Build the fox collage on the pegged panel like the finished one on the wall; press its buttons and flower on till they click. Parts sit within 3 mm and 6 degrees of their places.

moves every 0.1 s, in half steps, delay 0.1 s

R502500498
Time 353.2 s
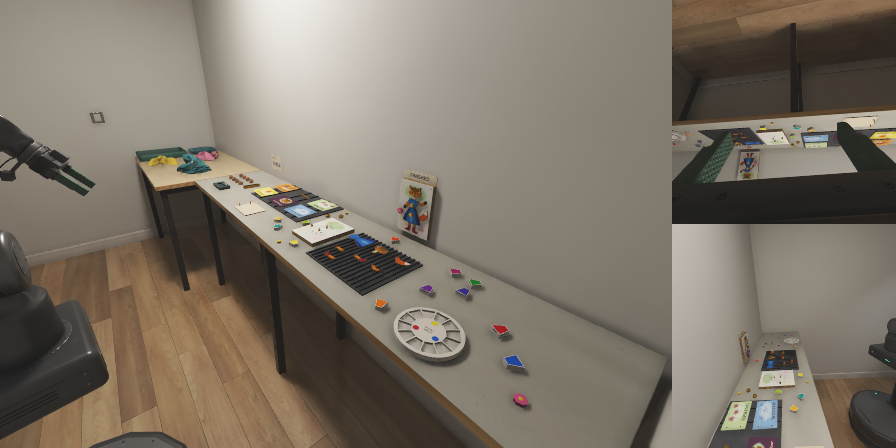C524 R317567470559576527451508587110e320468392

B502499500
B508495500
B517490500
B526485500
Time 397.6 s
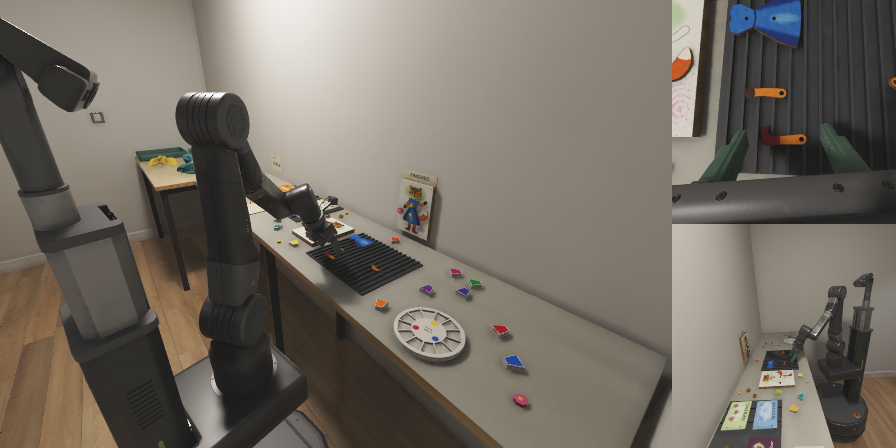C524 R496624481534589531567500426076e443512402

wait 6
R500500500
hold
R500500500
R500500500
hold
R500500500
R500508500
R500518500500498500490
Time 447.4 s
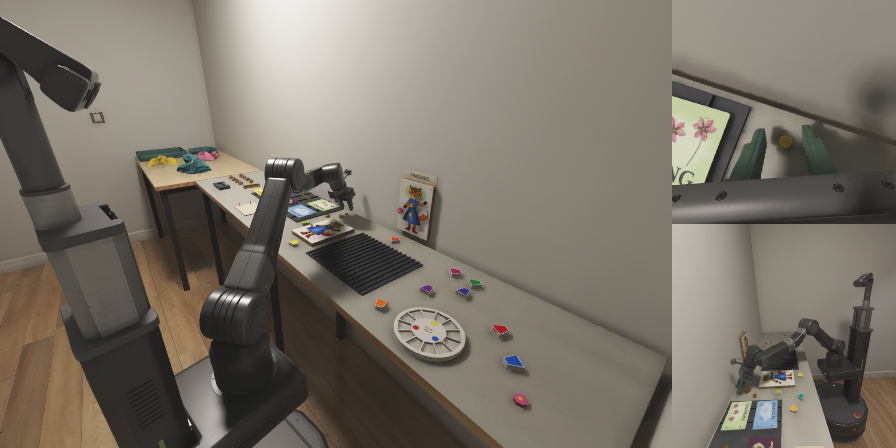C524 R514629588527585545586499449037e462558478

R500518498
R500512498
R500506498
R501502496
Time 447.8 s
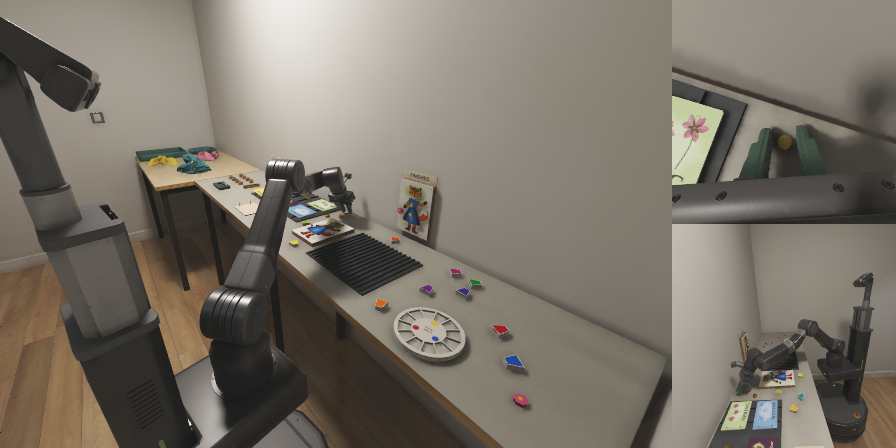C524 R514632588527585545586499449025e462559479

hold
hold
R498498498500500500481
hold
hold
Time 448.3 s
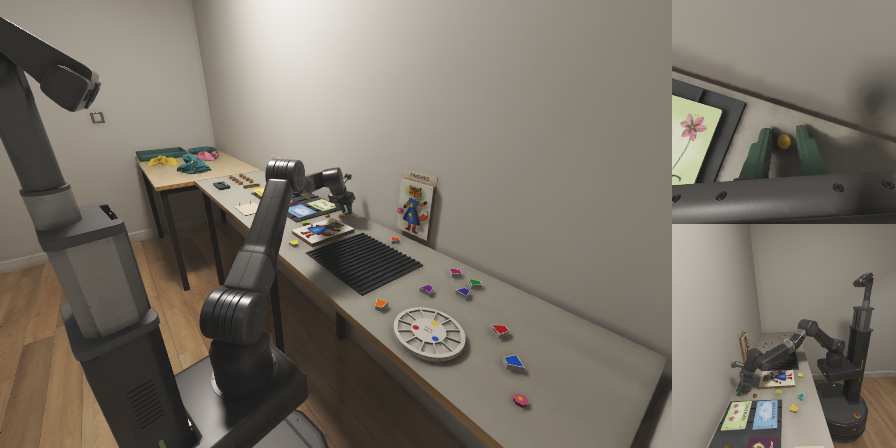C524 R514633588527585545586499449025e462559479

R500496498
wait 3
R500498498
hold
hold
R500494498
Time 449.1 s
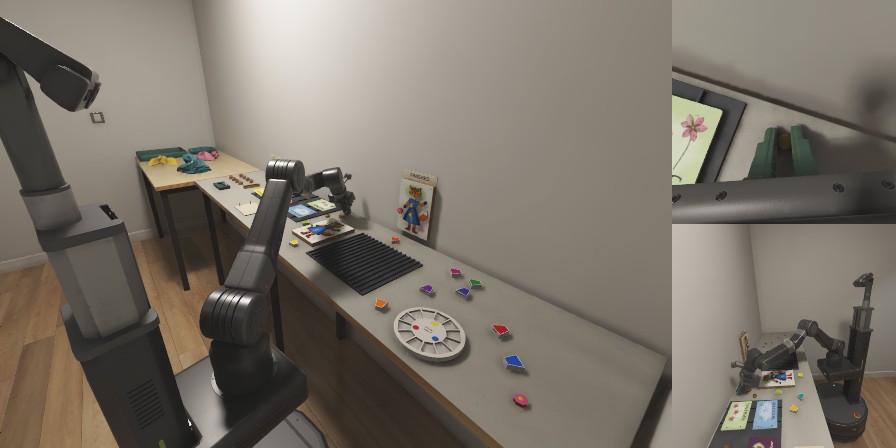C524 R514633588527585545586499449014e462559480

R499486496
R497470493
R494456487
R484444467500496502500
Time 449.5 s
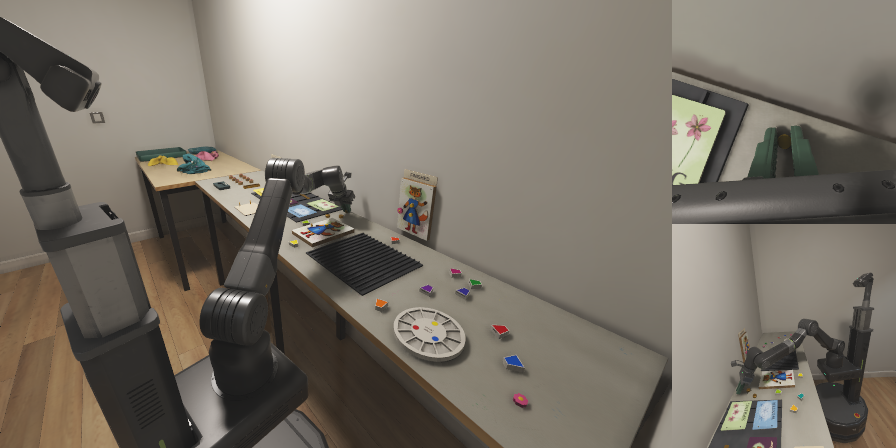C524 R514630587527585545586499449014e462558479

R469438444
R460446426500494500500
R456462417500494500500
R454474415500494500500
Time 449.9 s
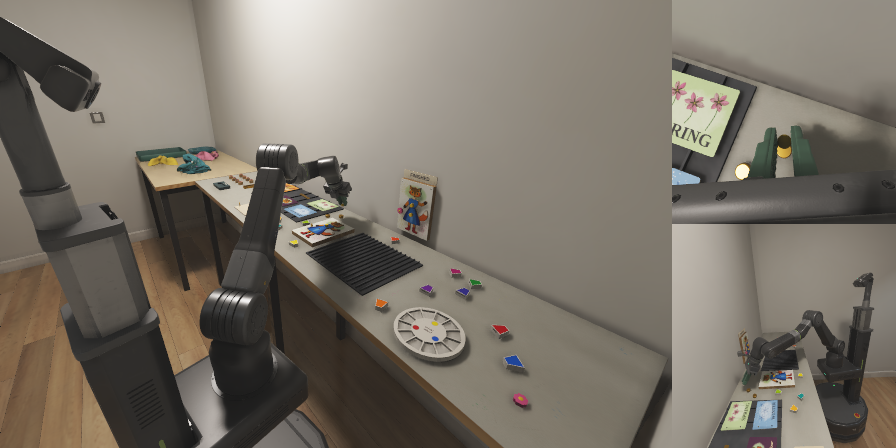C524 R508618577526585546588500452014e458544467

R453482412500494500500
R453490410500494500500
R455494411500494502500
R453502412498492502500
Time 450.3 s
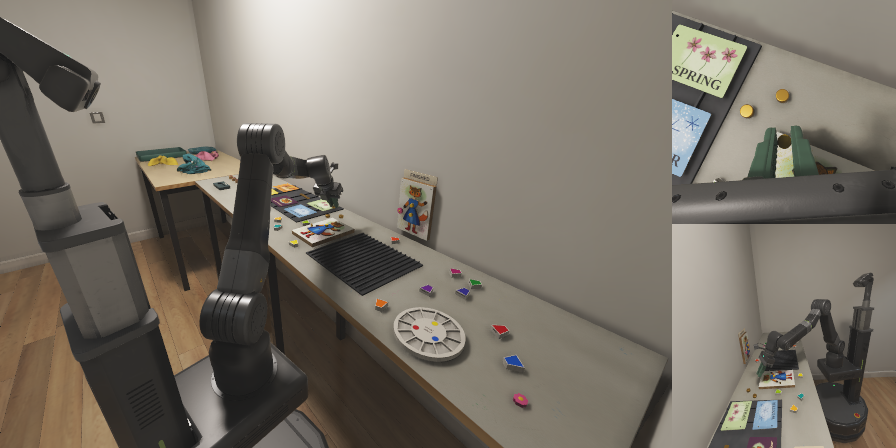C524 R498614558524584548590500456014e452529450

R453510412498492500500
R457520419500494500500
R464530429500496500500
R474534453
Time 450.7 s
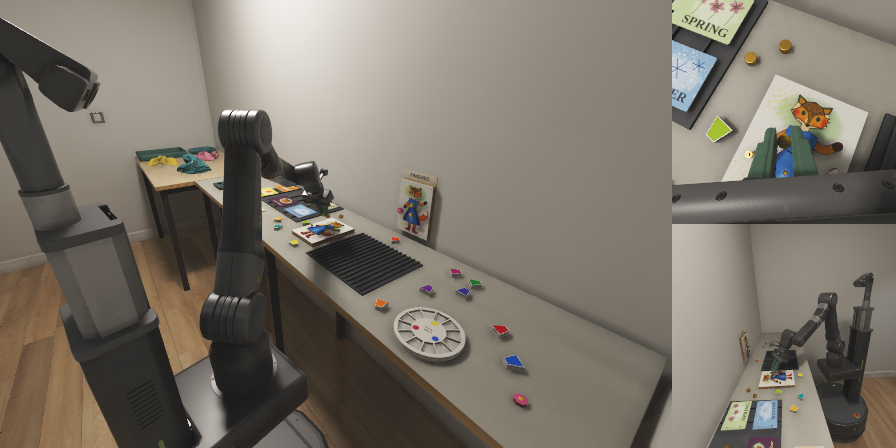C524 R488617539521585549592500461014e448521435

R484532475500498502500
R496520489
R501506496500500500500
R500500498
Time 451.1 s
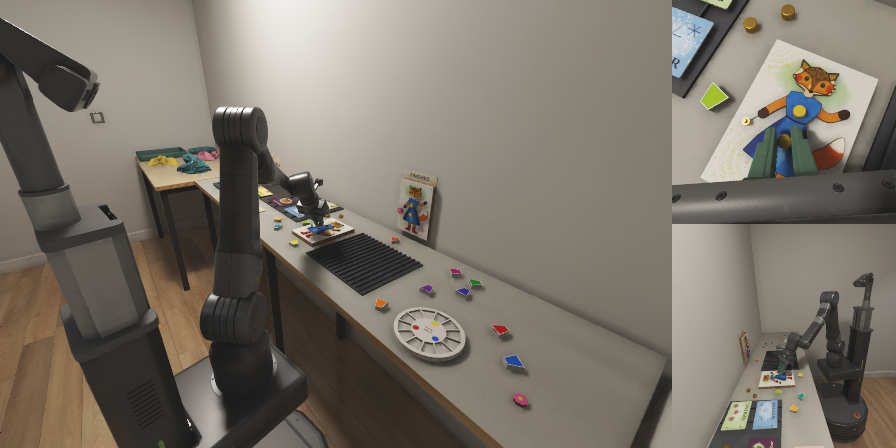C524 R484623532520585549593500462014e446520433

hold
hold
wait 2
R500502498
R500506498
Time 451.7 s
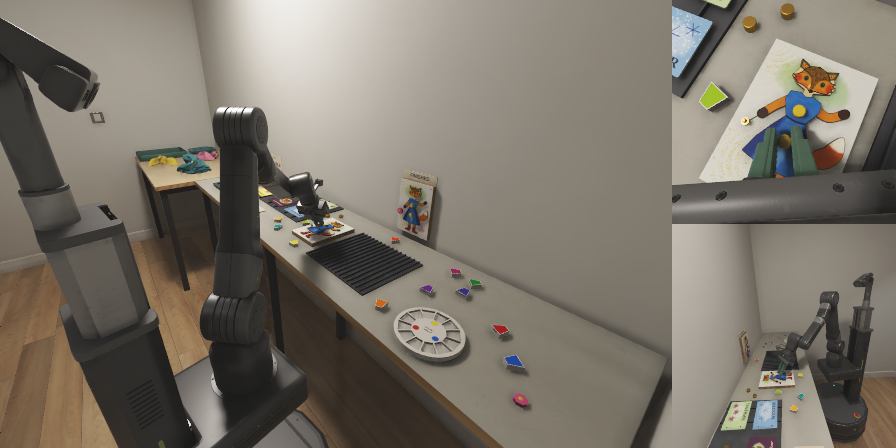C524 R484623532520585549593500462014e446520433

R500508498
R500508498
R500506498
R500506498
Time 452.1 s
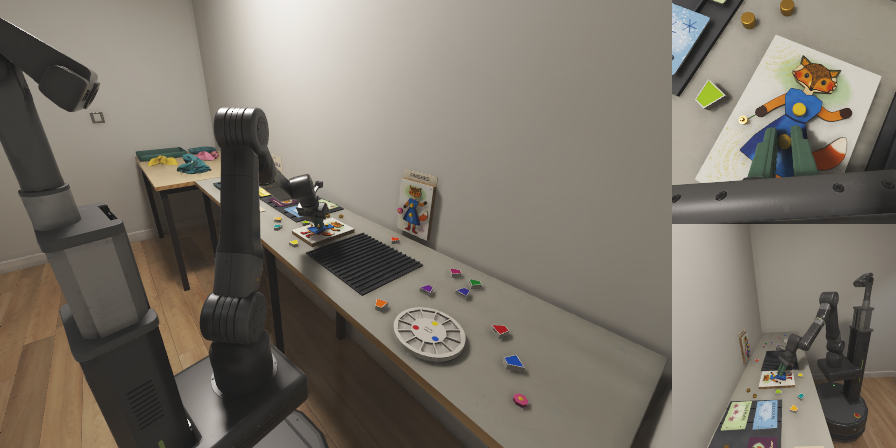C524 R484625532520585549593500462014e447521434

hold
R500508498
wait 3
R500500498
R500494498
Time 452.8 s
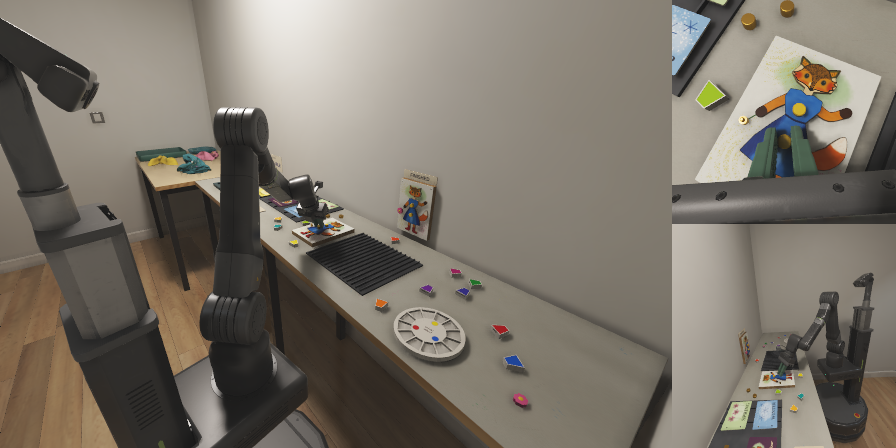C524 R484625532520584550593500462014e447521434

R500492498
R500494498502500500500
R500500498
R500504498
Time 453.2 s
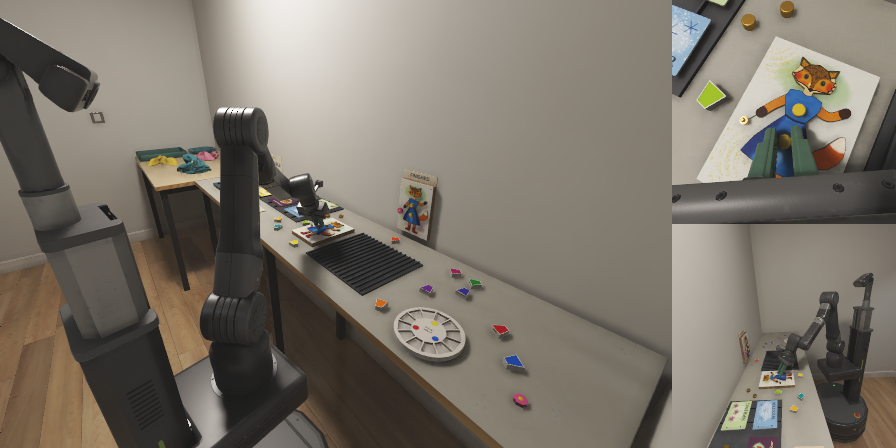C524 R484624532520585549593500462014e447520434

R498506498
R498506498
R500506498
R500508498
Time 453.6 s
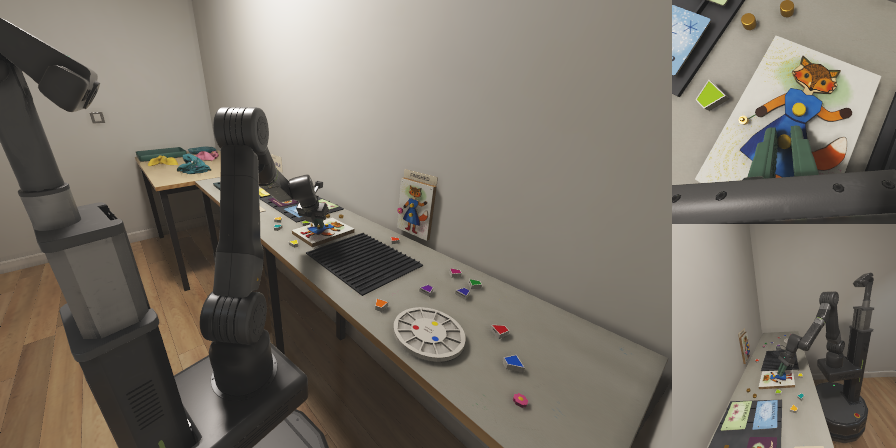C524 R484625532520584550593500462014e447520434

hold
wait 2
R500500498
R500494498
R500492498
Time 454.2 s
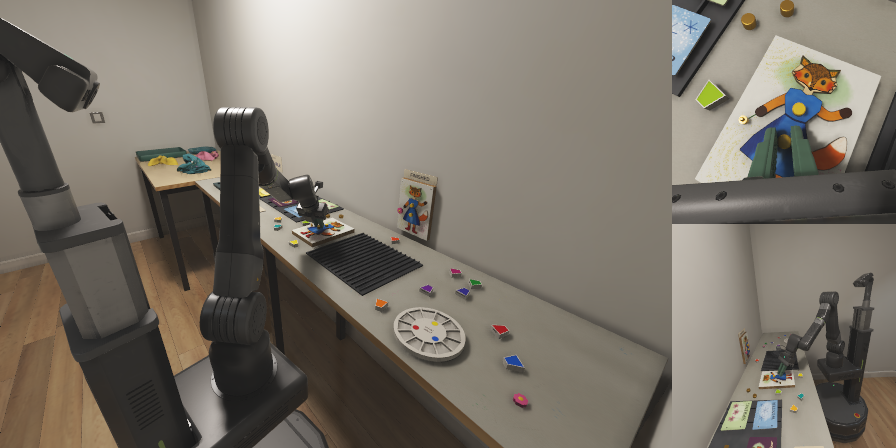C524 R484625532520584550593500462014e447520434

hold
R500500498
R500504498
R500506498
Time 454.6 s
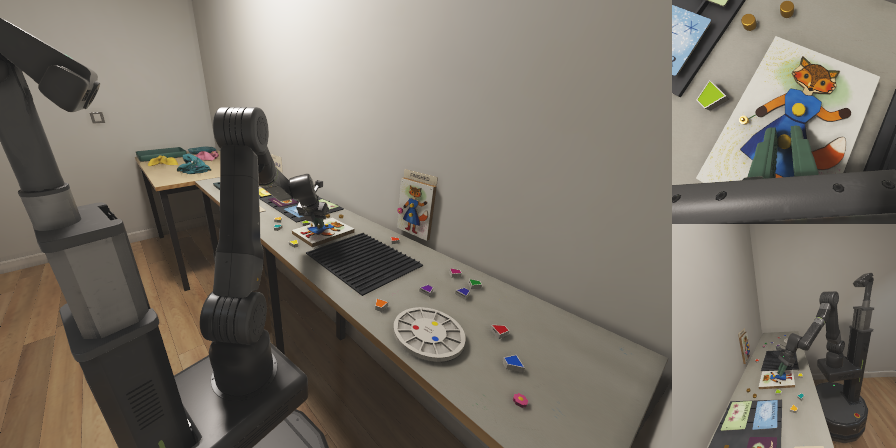C524 R484625532520584550593500462014e447520434

R498506498
R498506498
R498508498500500500500
hold
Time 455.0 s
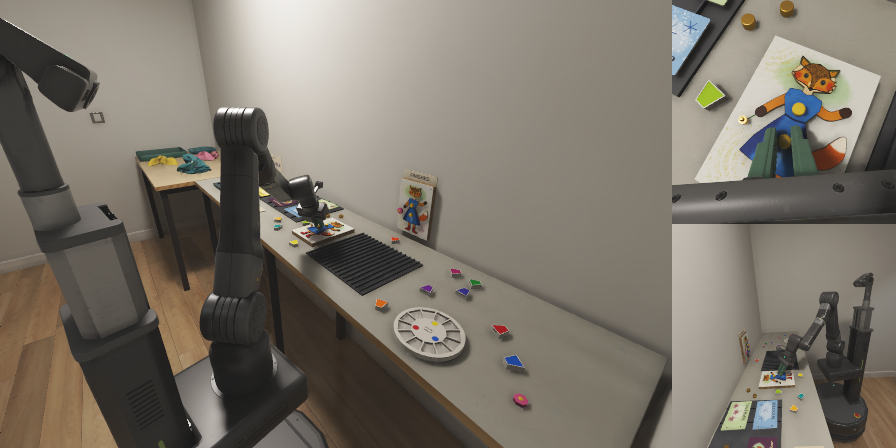C524 R484625532520584550593500462014e447520434

hold
hold
R500500498
R500494498
R500492500498500500500
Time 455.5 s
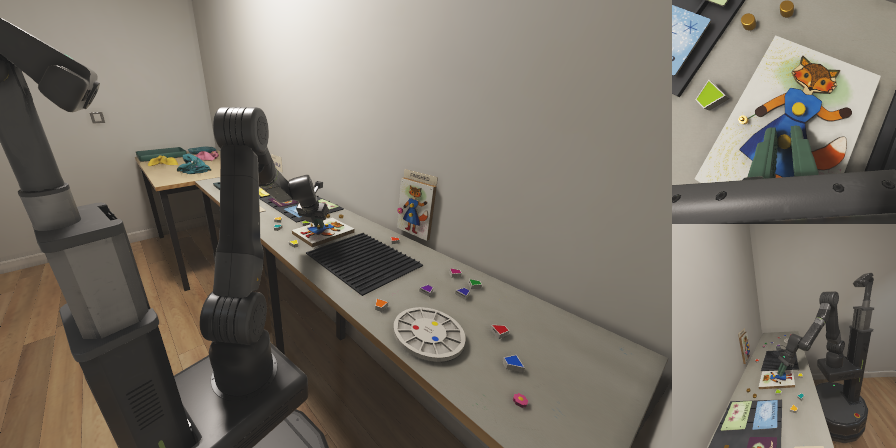C524 R484625532520584550593500462014e447520434

R500496500496500499500
R500502500
R500506500
R500506498
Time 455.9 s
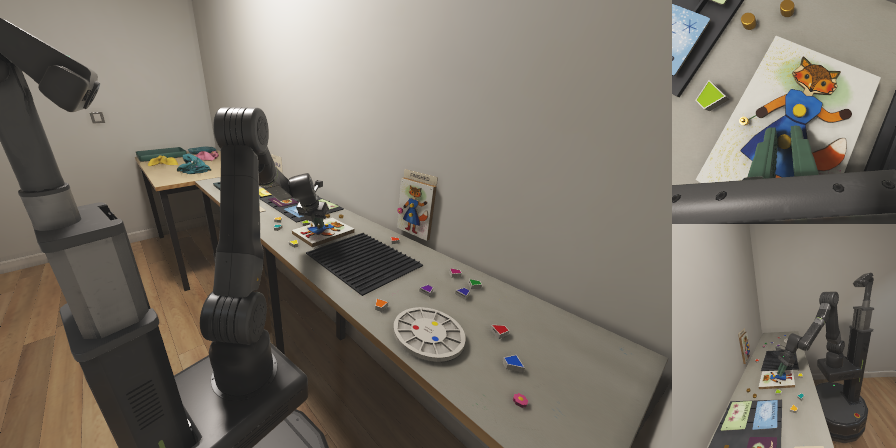C524 R484625532520585548593499462014e447521434

R500506498
R500506498
hold
R500502498
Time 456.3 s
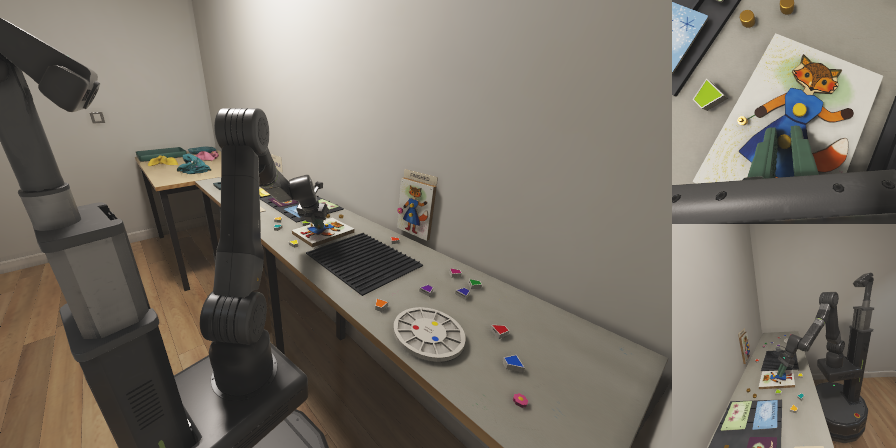C524 R484626532520585549593500462014e447521435

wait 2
R500504498
R500506498
R500510498
hold
R500512498
hold
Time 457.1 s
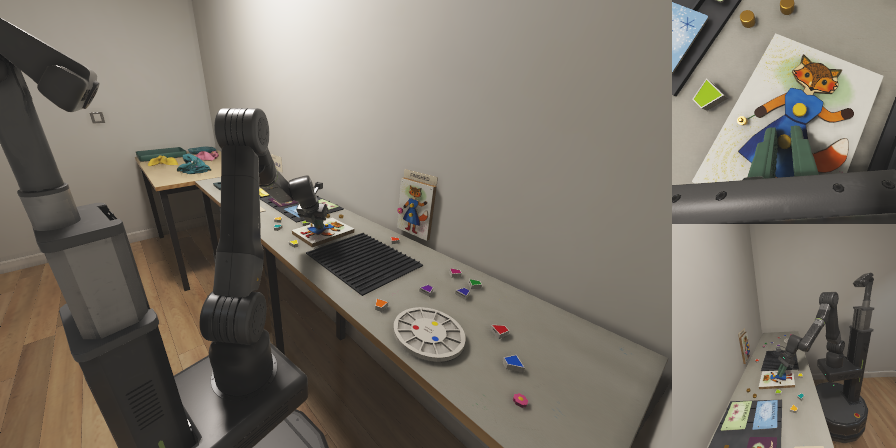C524 R484626532521585549593499462014e447521435

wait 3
R500506498
R500504498
R500500498
R500498498
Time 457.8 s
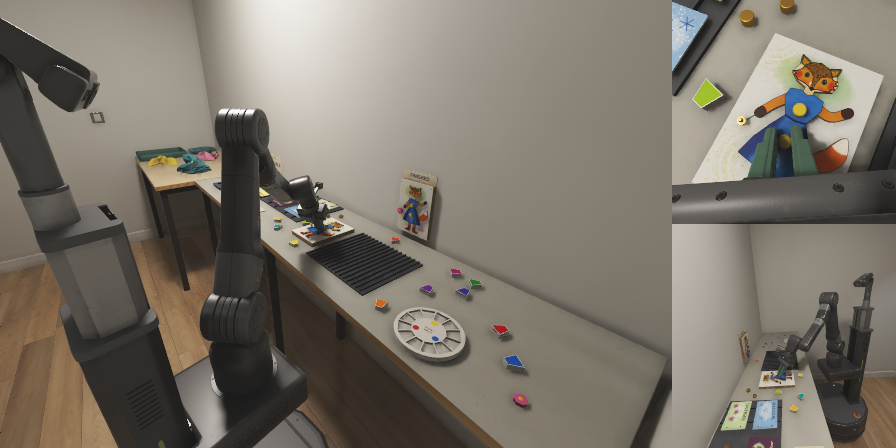C524 R484626532520585549593500462014e447521435

R500496498
hold
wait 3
R500496498500500498510
R500496498500500498509
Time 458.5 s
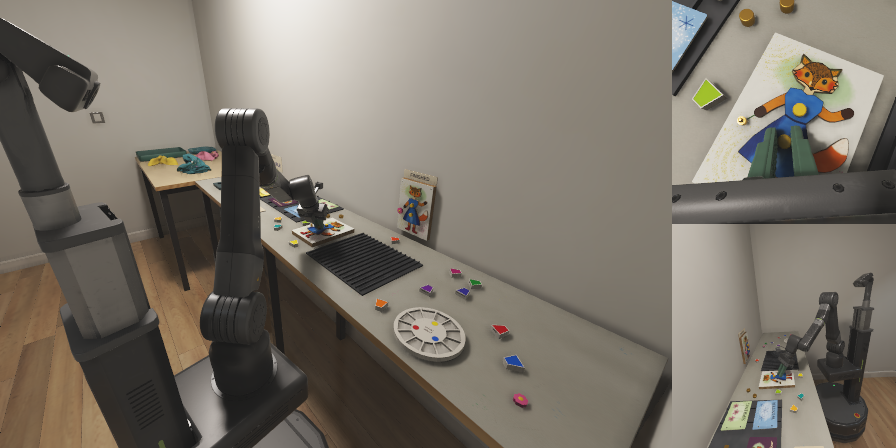C524 R484626532520585548593499462014e447521435

hold
hold
hold
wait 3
R500494498
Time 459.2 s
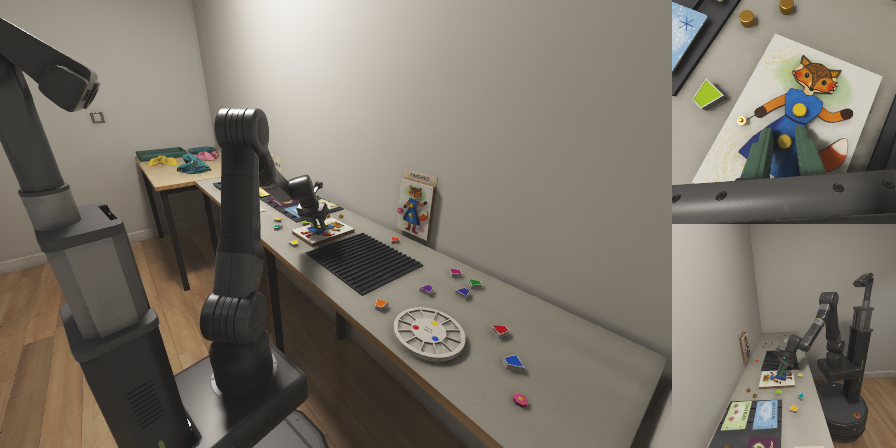C524 R484626532521585548593499462023e447521435

R501488496
R508474487
R519464473500502500522
R540464446500508500500
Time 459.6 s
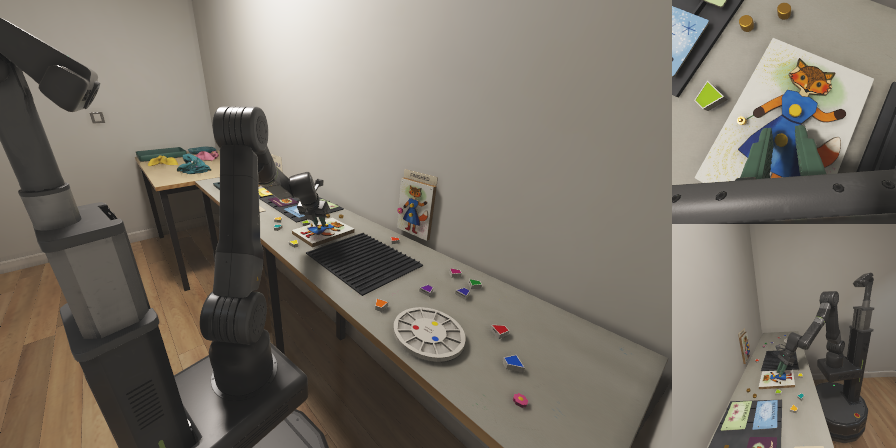C524 R486622531521585548592499462023e447520433

R556470423500516500500
R564476412500522500500
R565484410500524500500
R565488410500526500500
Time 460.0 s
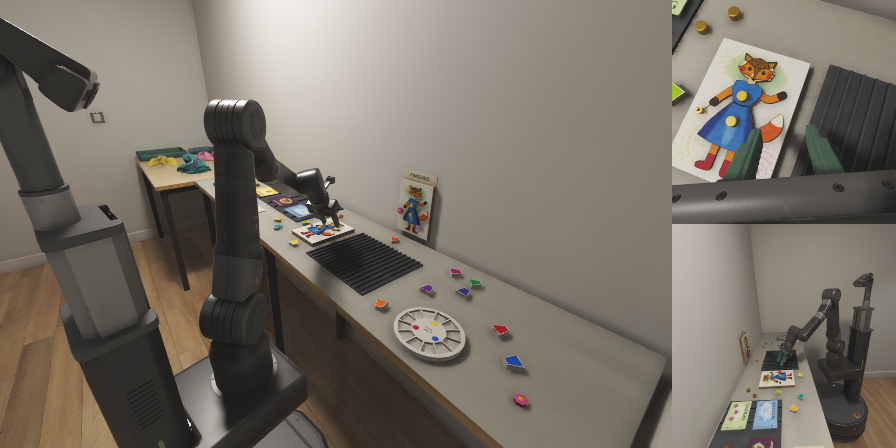C524 R498616514527585545587499450045e448516421

R565490410500526500500
R565490410500528500500
R563492410500530500500
R561494407498530500500
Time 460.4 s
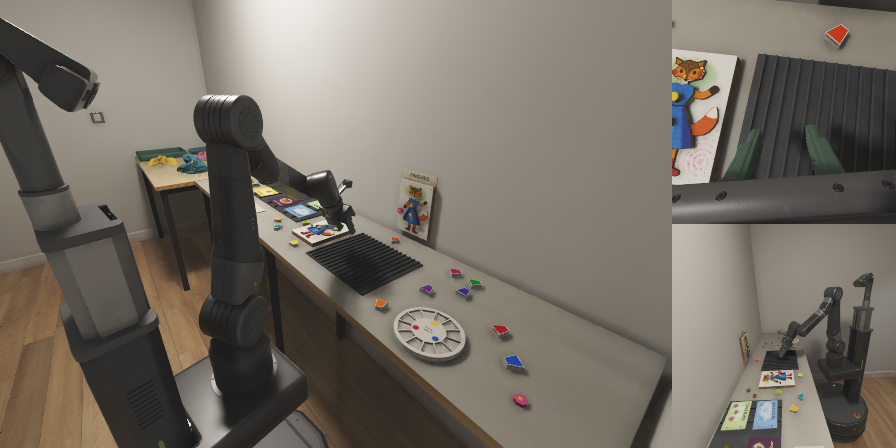C524 R512614494535585539575500434045e448514410

R561494407498530500500
R561496407500530500500
R561498407500530500500
R560498405498532500500
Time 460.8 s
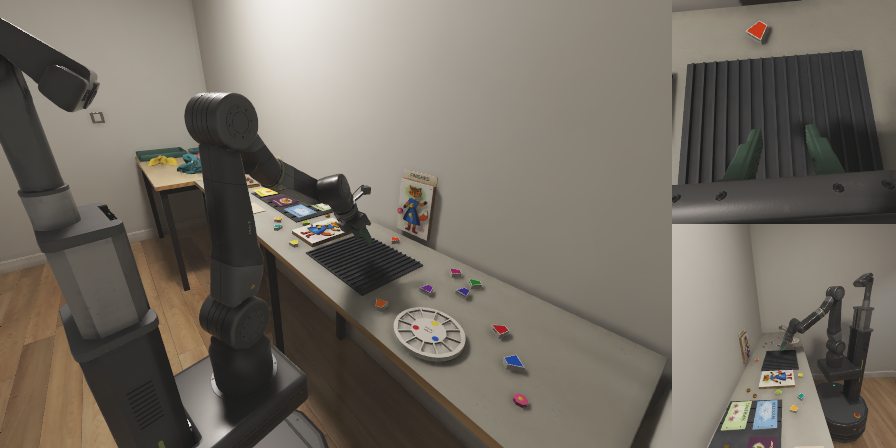C524 R526614474542585531558500419045e447513402

R558498405498532500500
R558498405498532500500
R558500405498534500500
R556500402500534500500
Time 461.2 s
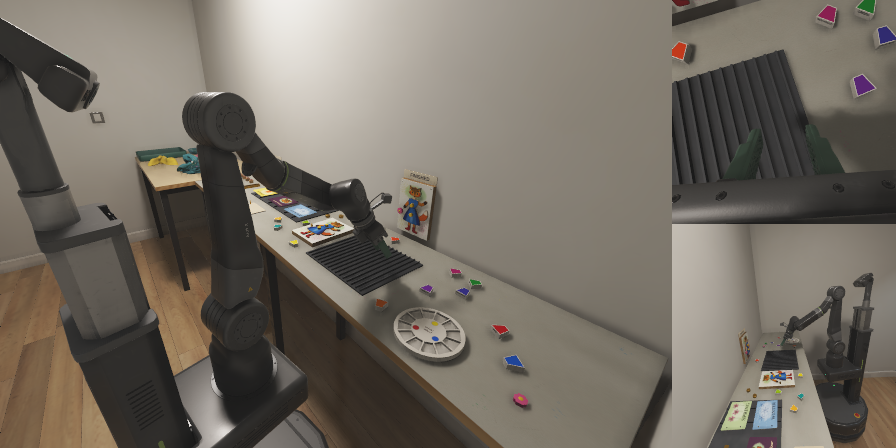C524 R538613453548586519537500407045e447512399

R556500402500532500500
R554500404498532500500
R554502404498532500500
R552504402500534500500
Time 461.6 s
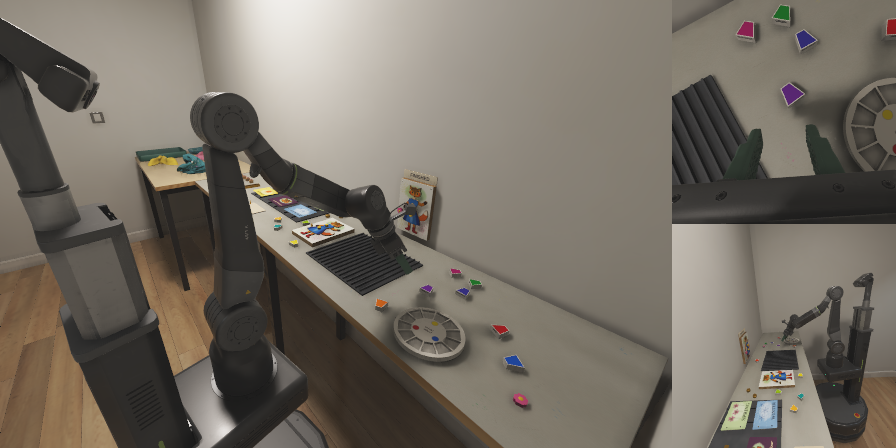C524 R550613431551586507513500401045e449512398

R552504400500534500500
R550504401498532500500
R548504401498532500500
R548504401498530500500
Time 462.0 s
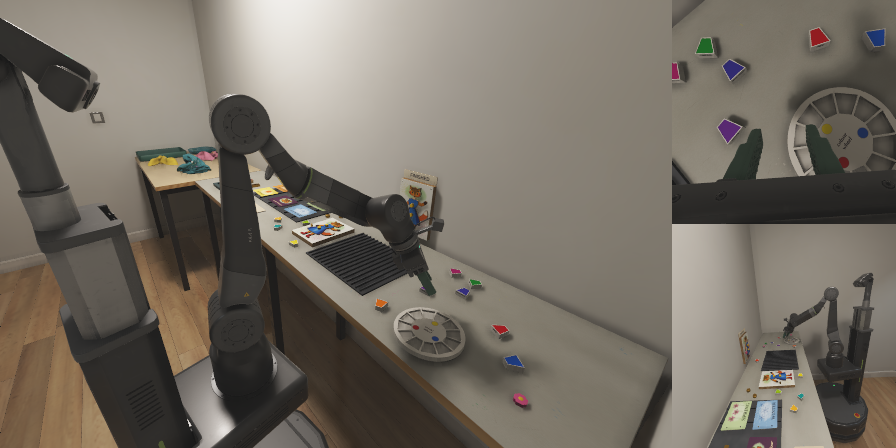C524 R561614409551586494488500401045e455513399

R548506399500530500500
R548508399500530500500
R546510399498530500500
R544510400498528500500
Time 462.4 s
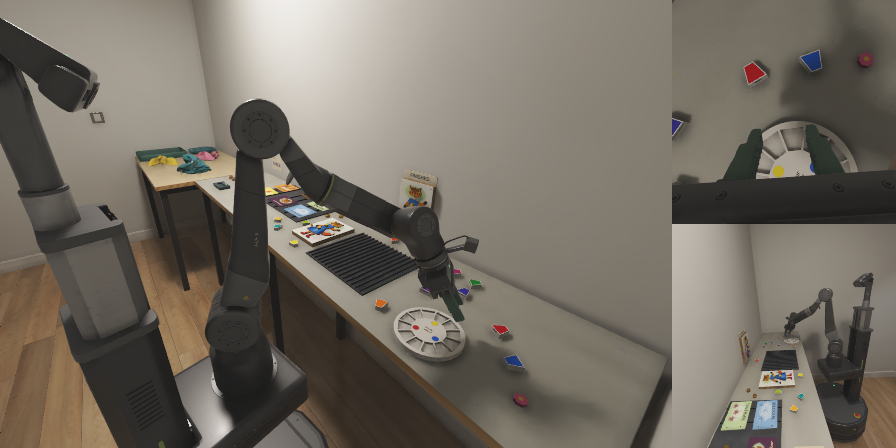C524 R572616387548586484466501406045e466515398

R542512400500528500500
R542514400500526500500
R540518401498524500500
R537522407498524500500
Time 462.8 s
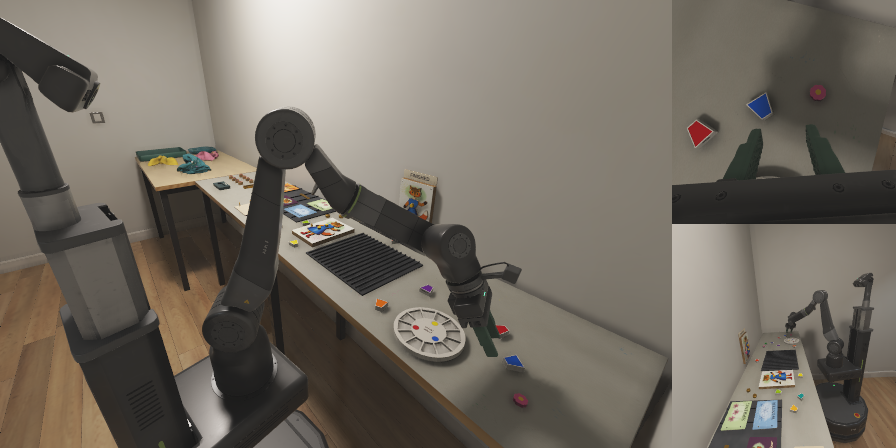C524 R581619364543587475448501415045e478519394

R533526415498520500500
R523528437498512500500
R513526464
R505516485500502500500
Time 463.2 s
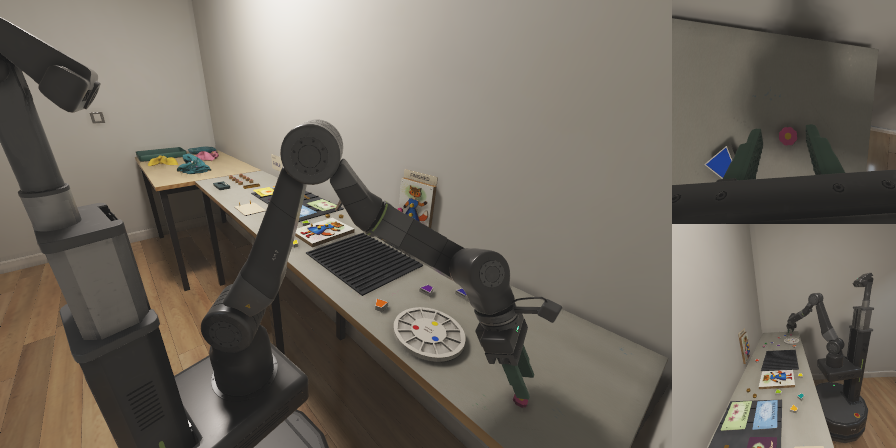C524 R587625348539587469438500422045e490524388

hold
hold
R498500502
hold
hold
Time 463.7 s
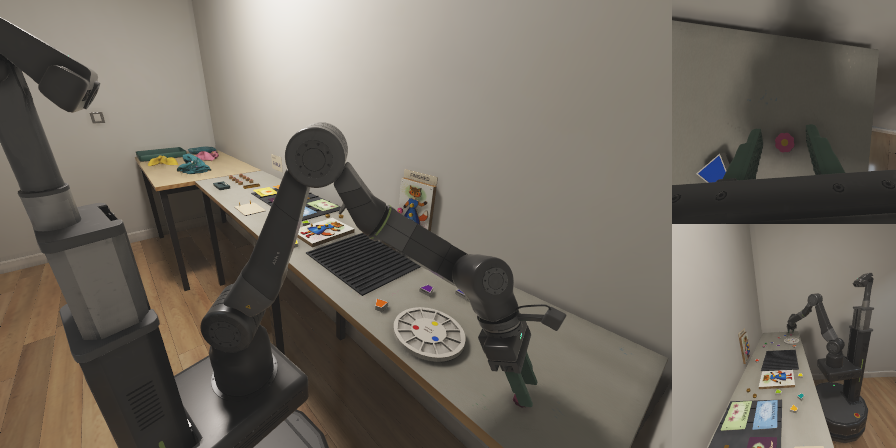C524 R588627347539587469438500422045e492525387

hold
hold
hold
R497498504
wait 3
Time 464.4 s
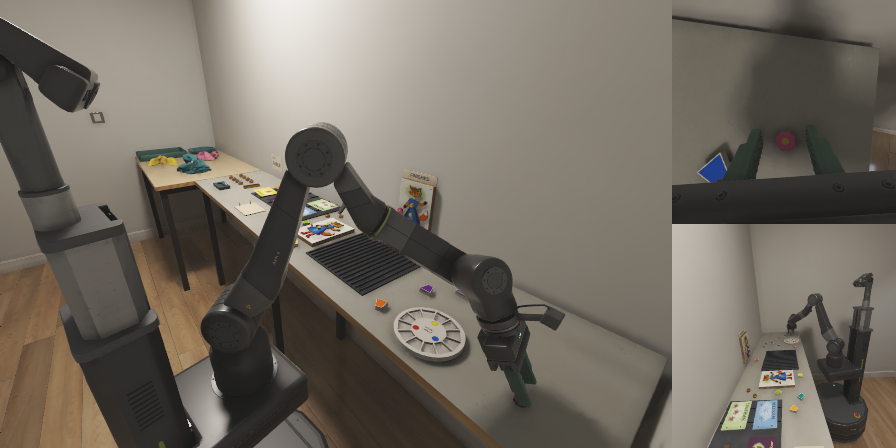C524 R588627347539587469438500422045e492525387

R498510500500502498500
R498518500500502498488
R498522500500502500500
R498520502
R498514502
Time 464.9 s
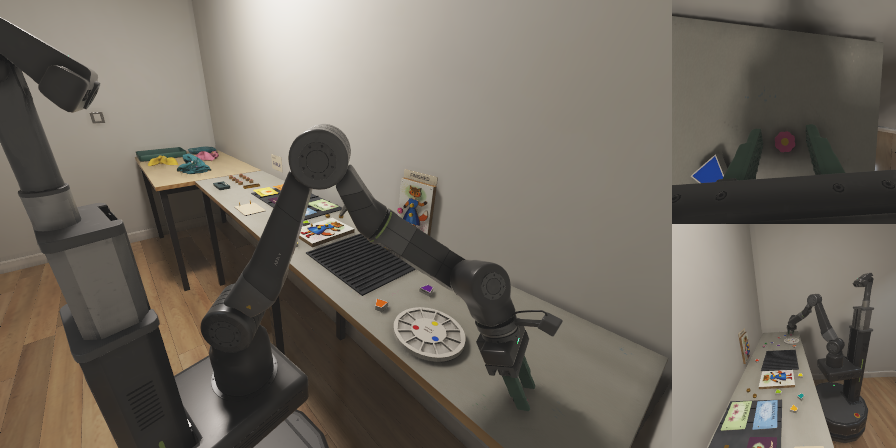C524 R588631347539587468436500423044e494526387

R498506500
R498502500
hold
hold
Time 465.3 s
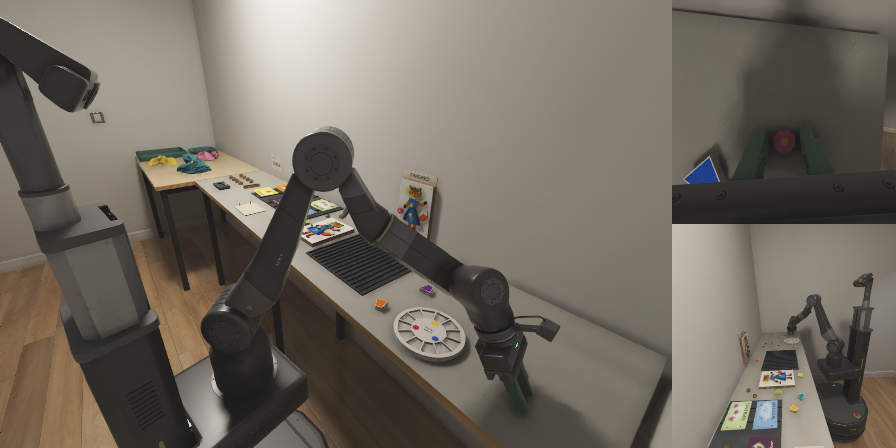C524 R588633347539587468436500423033e495527387

R498498502500500500478
hold
hold
hold
hold
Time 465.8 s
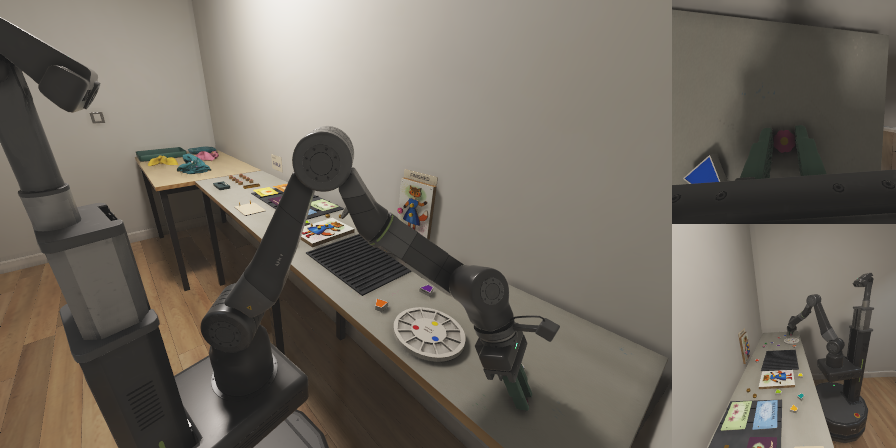C524 R588633347539587468436500423023e495527387

hold
R498494500
R498486502
R494472511
R489460528
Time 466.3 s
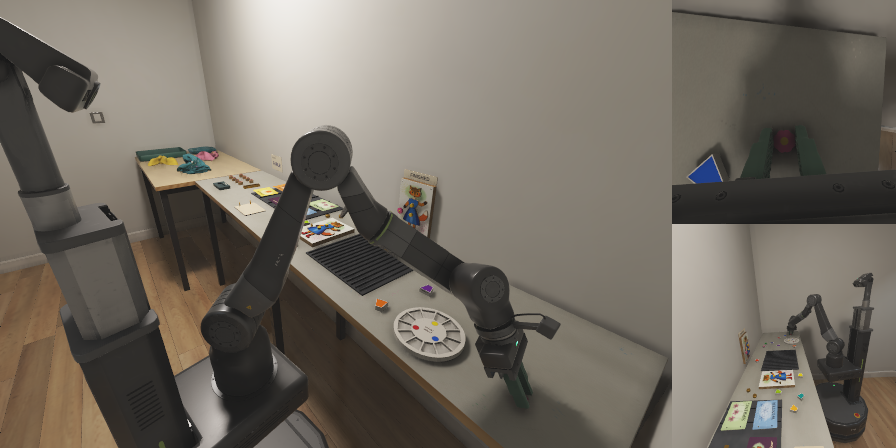C524 R587631347539587468436500423023e494526387

R477456559500494500500
R465462585500486500500
R458470598500480500500
R458476600500478500500
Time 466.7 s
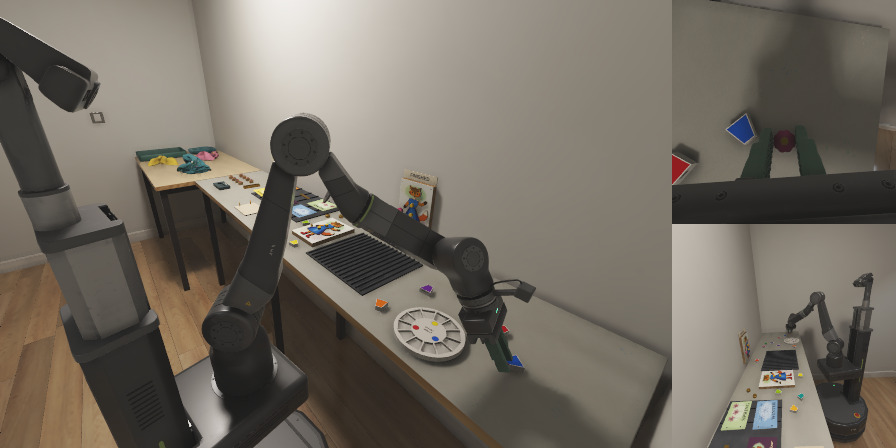C524 R582622362541586471442500419023e485521392

R458480600500478500500
R457484602502476500500
R455488602502476500500
R454488601500476500500
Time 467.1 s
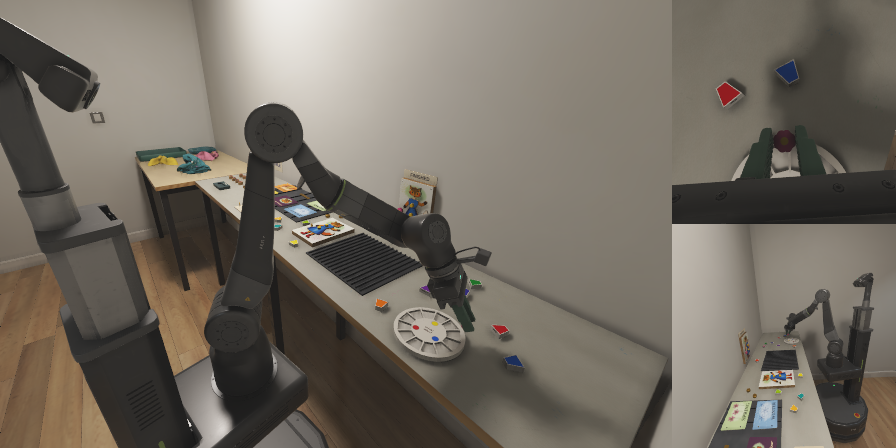C524 R573618384546586478457500410023e472517397

R454490601500474500500
R454490601502472500500
R452492601502472502500
R450492601502474502500
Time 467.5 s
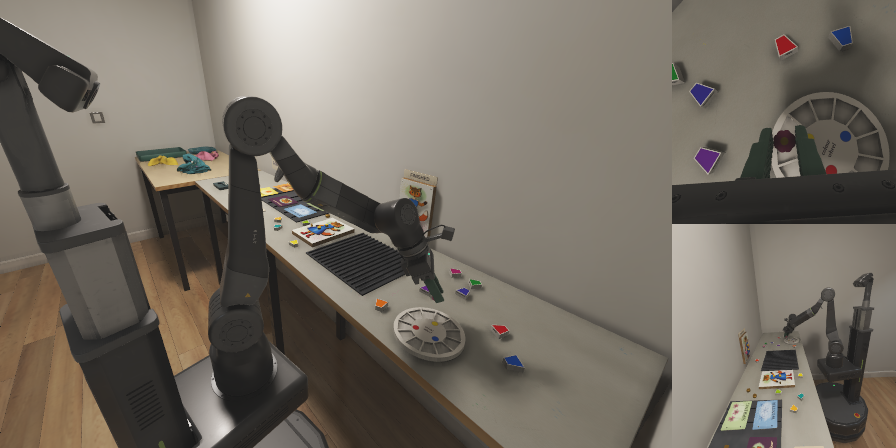C524 R563616407549586488476500403023e461514400

R450494601502472500500
R450494601500472500500
R448496600500472500500
R448496600502470500500
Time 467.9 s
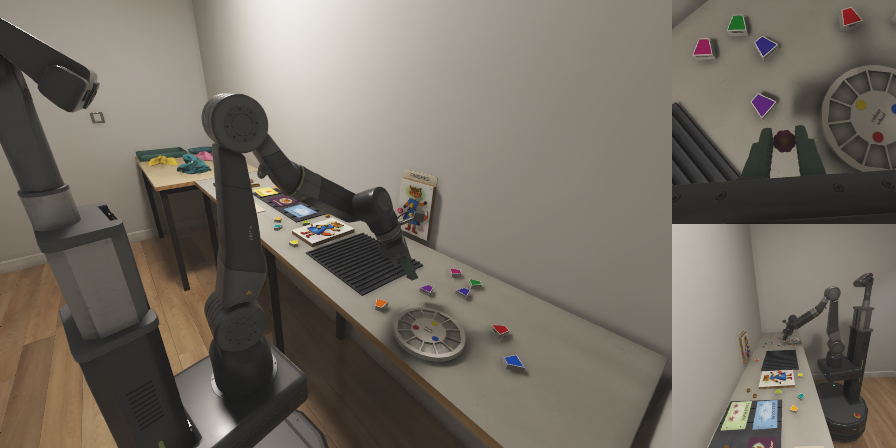C524 R551615429550586497496499400023e453513400

R448496598502470500500
R446498598502470502500
R444498598502470502500
R444498598502472500500
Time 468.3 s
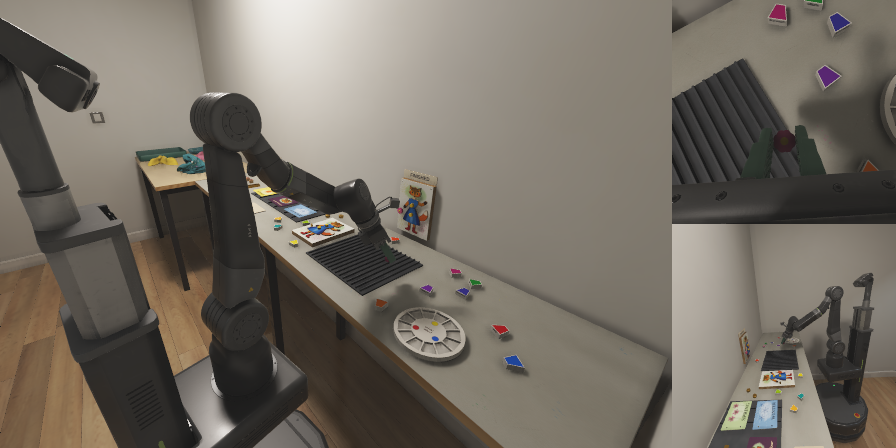C524 R540614450549586509519500402023e449513401

R442498597500472500500
R442500597500470500500
R442502597502470502500
R440502597502472502500
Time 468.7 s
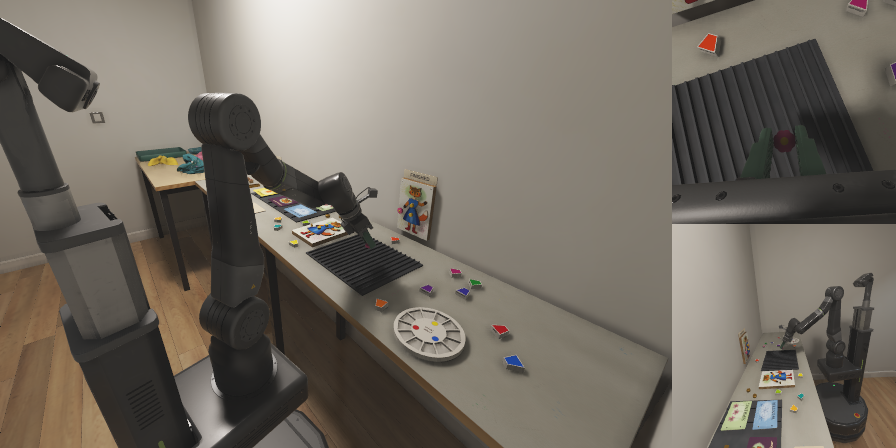C524 R527614472547586519539499408023e448513404

R438500595500472500500
R438500595500472500500
R438504595502472502500
R437504592502472500500
